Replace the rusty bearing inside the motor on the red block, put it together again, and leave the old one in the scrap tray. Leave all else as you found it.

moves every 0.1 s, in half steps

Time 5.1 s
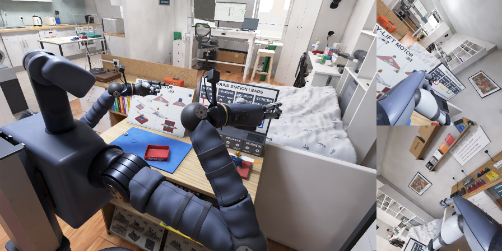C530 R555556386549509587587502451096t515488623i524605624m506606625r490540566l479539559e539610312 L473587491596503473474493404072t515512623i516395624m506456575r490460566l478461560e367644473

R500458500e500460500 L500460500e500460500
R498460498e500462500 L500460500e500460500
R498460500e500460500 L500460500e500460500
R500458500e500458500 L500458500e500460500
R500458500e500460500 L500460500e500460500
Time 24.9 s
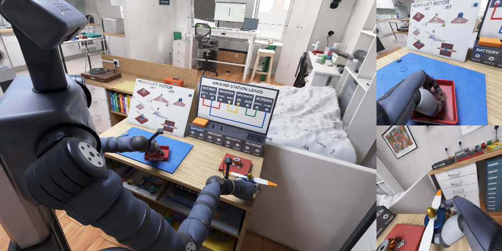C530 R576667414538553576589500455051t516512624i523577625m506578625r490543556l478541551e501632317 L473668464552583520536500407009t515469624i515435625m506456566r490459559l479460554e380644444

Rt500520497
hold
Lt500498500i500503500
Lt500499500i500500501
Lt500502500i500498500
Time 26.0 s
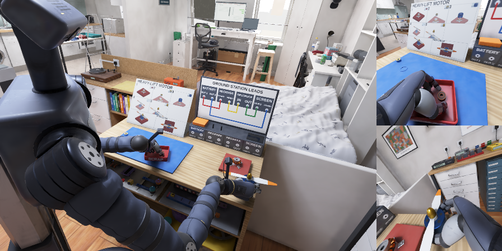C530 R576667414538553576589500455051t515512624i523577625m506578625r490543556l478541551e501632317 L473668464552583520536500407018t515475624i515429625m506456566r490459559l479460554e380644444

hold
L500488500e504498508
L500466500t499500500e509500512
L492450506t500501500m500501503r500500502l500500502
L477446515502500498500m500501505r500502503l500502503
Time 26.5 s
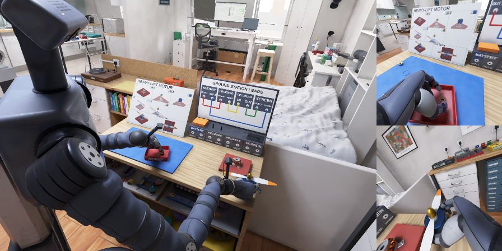C530 R576667414538553576589500455051t515512624i523577625m506578625r490543556l478541551e501632317 L472660465552583520536500407018t515476624i515429625m506456568r490459560l479460555e381644446

L455456530502500496500m500500506r500502503
Ri500490499 L428474547502500494500t500501500m500500502r500501503l501501503e414456534
L414486554502500494500m500500502e388434539
L409488556502500492500m500500502r500500502e382416535
L409492556504500492500r500500502l500500501e383402527
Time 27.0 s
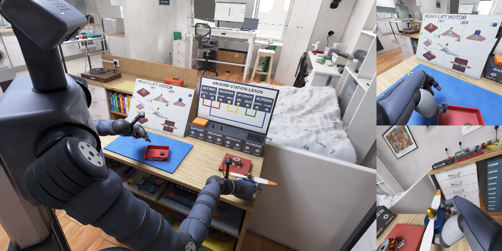C530 R576667414538553576589500455051t515512624i523577626m506578625r490543556l478541551e501631317 L451654479557579522536500407019t515477624i515429625m506457573r490460564l479461558e357630455

L409496556504500494500m500500502l500500501
L411500556502500494500
L411506556502500492500e410406464
L409512556504498492500e422438416
L407516556504498494500e439468387
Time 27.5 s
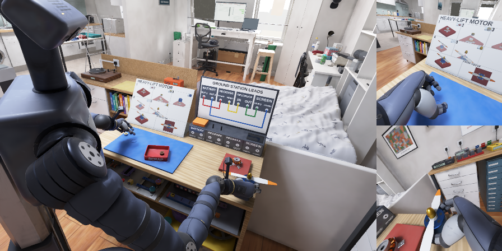C530 R576667414538553576589500455051t515512624i523577626m506578625r490543556l478541551e501632317 L427655495563574523535499406019t515477624i515429625m507457574r490460566l479461559e331604448

L408518554504498494500e457484384
L410518554504498494500e475496397
L432524547502500494500e495516422
L468532535502500496500e512536454
L493526520e517536479
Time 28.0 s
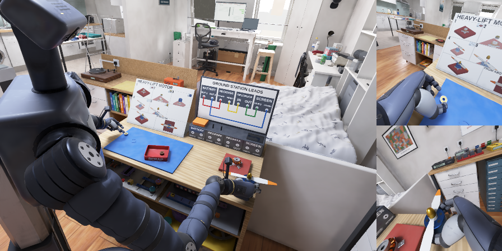C530 R576667414538553576589500455051t515512624i523577626m506578625r490543556l478541551e501632317 L411661507566571525535500406019t515477624i515429625m507457574r490460566l479461559e326604426

L500514506e508520490
Le502506496
hold
hold
L510514504
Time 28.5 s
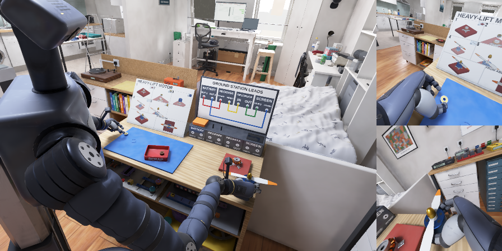C530 R576667413538553576589500455051t515512624i523577626m506578625r490543556l478541551e501632317 L411663507566571525536500407019t515477624i515429625m507457574r490460566l479461559e327607425

L518528507
L514530507
L508526502
L502514500
L500504498500498498500
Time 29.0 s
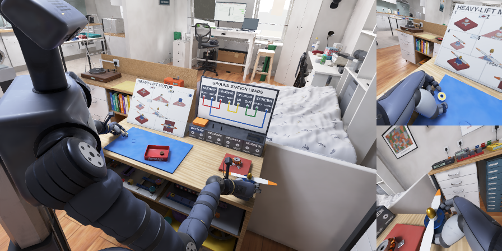C530 R576667414538553576589500455051t515512624i523577626m506578625r490543556l478541551e501632317 L414669508566571525536500407019t515477624i515429625m507457574r490460566l479461559e331613425

hold
L500500500500500500500
Lt500497500i500504500
Lt500496500i500505500
Lt500496500
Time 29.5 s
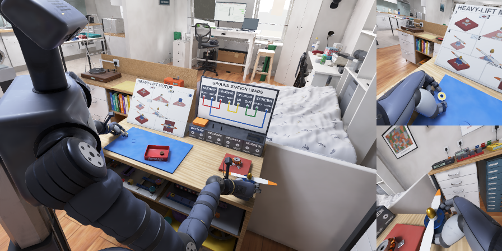C530 R576667414538553576589500455051t515512624i523577626m506578625r490543556l478541551e501632317 L414669508566570526536500407014t515474624i515433625m507457574r490460566l479461559e331614425

Lt500496500i500505500
Lt500497500i500505500
Lt500497500i500505500
Lt500499500i500502499
Lt500495499i501505498m500500499r500499499l500499499
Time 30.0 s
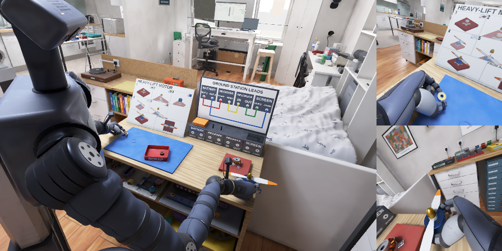C530 R576667414538553576589500455051t515512624i523577626m506578625r490543556l478541551e501632317 L414669508566570526536500407011t515472624i515436625m507457574r490460566l479461559e331614425

L500496500t500492498i501508498m500500497r500500497l500500497
L500480500l501500497e490484510
L502460498t501491498i501508498m500500497r500500497l501500497e485474515
L510452494500502500500m500500497r500500497l501499497
L524454491500506500500m500500497r500500497e495490512
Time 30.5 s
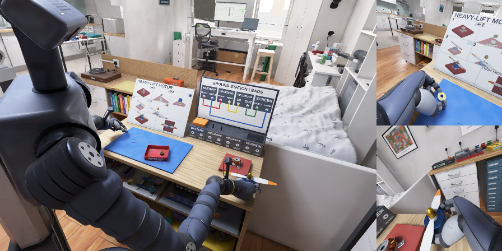C530 R576667414538553576589500455051t515512624i523577626m506578625r490543556l478541551e501632317 L416661508566571525535500406009t515471624i515437625m507456570r491460561l479460555e328609427

L553466482500510500500m500500497r500500497l500500498e511516513
L577476473500514500500m500500497r500499497l500500498e521528527
L592482468500518500500e526530543
L598484466500520500500m500500497l500499498e532532551
L598482464500520500500m500500497r499499499e540534556
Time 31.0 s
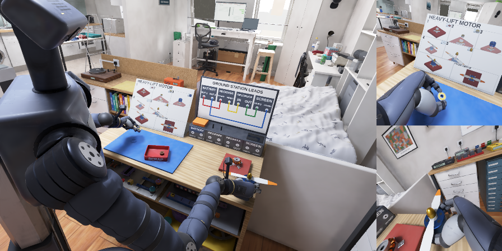C530 R576667414538553576589500455051t515512624i523577626m506578625r490543556l478541551e501632317 L439655499569571514520500402009t515471624i515437625m507456565r491459558l479460552e334616436

L598482464500520500500e545534558
L598484464500520500500e553534560
L598484464500520500500m500499499r500499499l500499499e559534559
L598486464500520500500e568534555
L598488464500520500500e574534549
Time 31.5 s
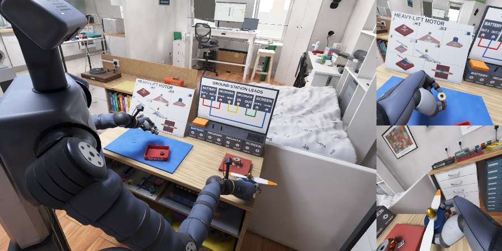C530 R576667414538553576589500455051t515512624i523577626m506578625r490543556l478541551e501632317 L466651489571571502502500400010t515471624i515437625m507455563r490458556l478459551e351626451

L598488464500520500500e580534544
L598490464500520500500e584532538
L598492464498520500500e587530530
L598494464498520500500e589526522
L598494464500520500500e591522516
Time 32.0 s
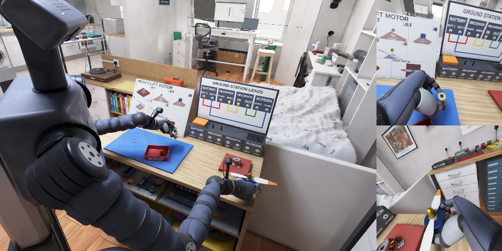C530 R576667414538553576589500455051t515512624i523577626m506578625r490543556l478541551e501632317 L493648478569571488483500401010t515471624i515437625m507455563r490458556l478459551e375635461

L598496464500520498500e592520510
L598498464500520498500e590514506
L600500462500520500500e592510504
L600502462498520500500e592504500
Rt503520497 L598504464498520500500e588500496
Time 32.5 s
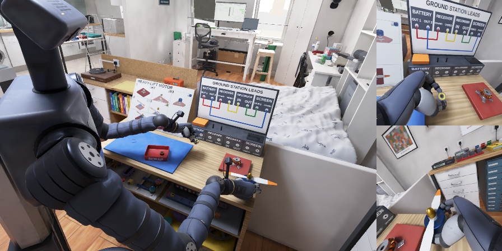C530 R576667414538553576589500455051t515512624i523577626m506578625r490543556l478541551e501632317 L521649468566571475465500406010t515471624i515437625m507455563r490458556l478459551e400639462

L598506464500518498500e586496494
L600508464500518498500
L600508464500520500500
L598508464500520500500
L598508464498518500500
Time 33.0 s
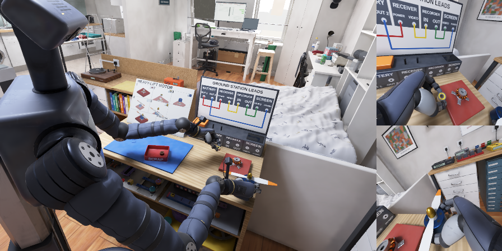C530 R576667414538553576589500455051t516512624i523578626m506578625r490543556l478541551e501632317 L548651457560571464448500415010t515471624i515437625m507455563r490458556l478459551e425635460

L598508464498518498500
L592510466500518498500e583462486
Rt500520497 L579514470500516500500e572458491
L553522480e548472490
L524530491498504500500e523492487
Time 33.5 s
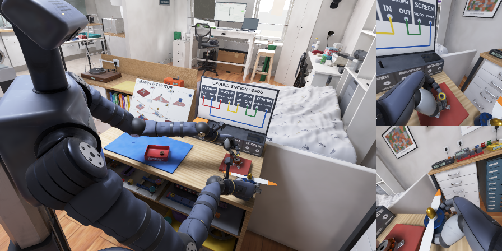C530 R576667414538553576589500455051t515512624i523577626m506578625r490543556l478541551e501632317 L569655449555571456437500422010t515471624i515437625m507455563r490458556l478459551e445626456

L506522496e506502490
Le500502496
L498502500
hold
hold
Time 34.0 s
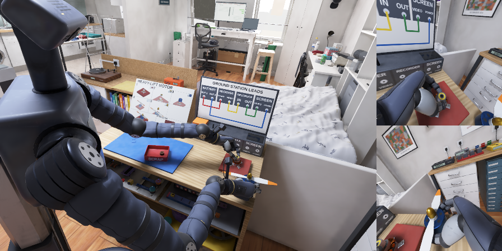C530 R576667414538553576589500455051t515512624i523577626m506578625r490543556l478541551e501632317 L569657449554571455437500423010t515471624i515437625m507455563r490458556l478459551e446626455

hold
hold
L500502502498500498500
L502504502
L500504502
L500504500
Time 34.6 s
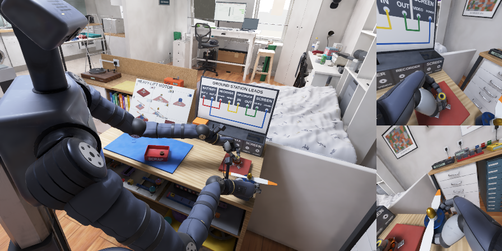C530 R576667414538553576589500455051t515512624i523577626m506578625r490543556l478541551e501632317 L569658450555570455437500423010t515471624i515437625m507455563r490458556l478459551e446626455

L500506500
hold
hold
hold
L500500500
L500498500
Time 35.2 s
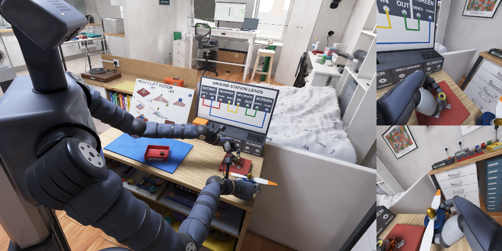C530 R576667414538553576589500455051t515512624i523577626m506578625r490543556l478541551e501632317 L569658450555570455437500423010t515471624i515438625m507455563r490458556l478459551e446626455

hold
L498500498
L498502498
L500504498
hold
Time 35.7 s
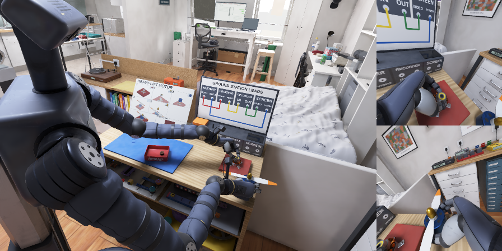C530 R576667414538553576589500455051t515512624i523577626m506578625r490543556l478541551e501632317 L569659449555570455437499423010t516471624i515437625m507455563r490458556l478459551e446626455

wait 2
Lt500495499i500504499
Lt500499500i500501500
Lt500502500i500499500
Lt500503500i500497500
Lt500504500i500496500
Lt500505500i500494500m500500502r500501502l500501501
L500498500t500503500m500500506r500503503l500502505
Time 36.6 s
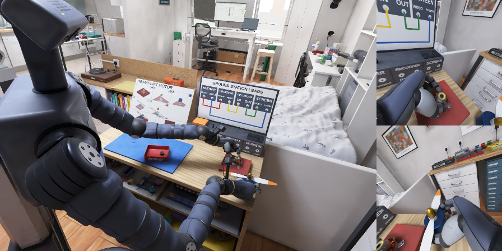C530 R576667414538553576589500455051t515512624i523577626m506578625r490543556l478541551e501632317 L569659449555570455437500423018t515476624i515431625m507455564r490459557l478459551e446626454

Lr500501506l500501504
Lm499500506l500501503
Lm499501505r500501503l501501504
Lm500500502r500500502l501501504
Lm500500502r500500502l501500504
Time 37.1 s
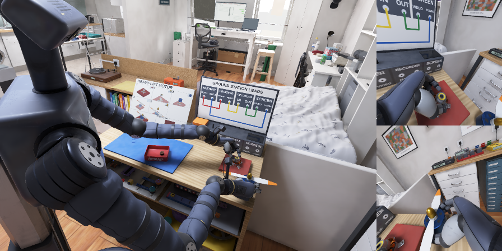C530 R576667414538553576589500455051t515512624i523577626m506578625r490543556l478541551e501632317 L569659449555570455437500423020t515477624i515429625m506456572r490460563l479461558e446626454

Lm500500502r500499503l500500502
Lr500500502
hold
Lm500500501r500500501
hold
L494490504
L488474507
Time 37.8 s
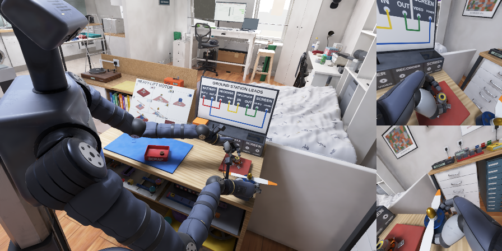C530 R576667413538553576589500455051t515512624i523577626m506578625r490543556l478541551e501632317 L569657450555570455437500423019t515477624i515429625m506457574r490460566l479461559e446626455

R498490508 L473464511498498498500
R493474524 L457464512498494498500
R490454542t503520497m501490498 L437468517498492496500
R487442559 L419472516496490494500e423528525
R485442575 L409474516496488494500e415528522
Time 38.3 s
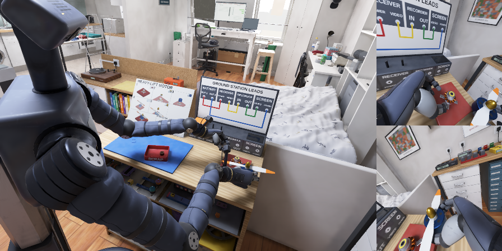C530 R574656424538553576589500455051t516512624i524577626m507578626r490543556l478541551e502630324 L553648454561567458443500418019t515477624i515429625m506457574r490460566l479461559e432631461

R480458587498500502500 L407472516496488494500e413524516
R480476591 L409474516496488494500e415520512
R484488587498500502500 L413476516496488494500e419516510
R487502569498500502500 L425478513496490496500e432510507
R490514542 L446482508496492496500e450504504
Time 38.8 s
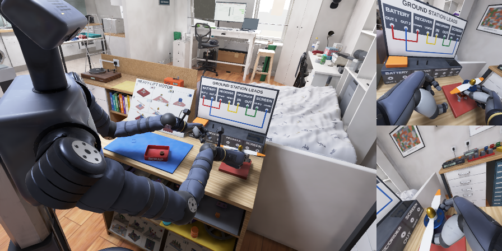C530 R570653446537555575589501455051t516512624i524577626m507578626r490543556l478541551e501625345 L530641459569562463452500412019t515477624i515429625m506457574r490460566l479461559e410637464

R495518518 L468490505
R500510504
L498500498500500500500
hold
hold
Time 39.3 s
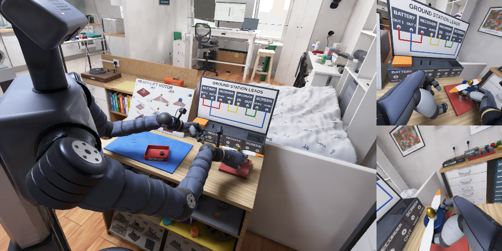C530 R570655448537555575589501455051t516512624i524578626m507578626r490543556l478541551e500624349 L527640459570562463453500412019t515477624i515429625m506457574r490460566l479461559e406637464

R500500498
R500504496498500500500
R500506496
R500508498498500500500
R500508498
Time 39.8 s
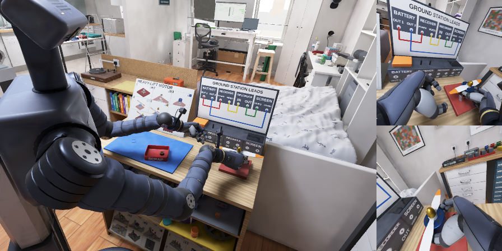C530 R570657447537556574589500455051t516512624i524578626m507578626r490543556l478541551e500625349 L527640459570562463453500412019t515477624i515429625m506457574r490460566l479461559e406637464

R498508500
R498510500
R500510500t500520497
R500510498
R500508500
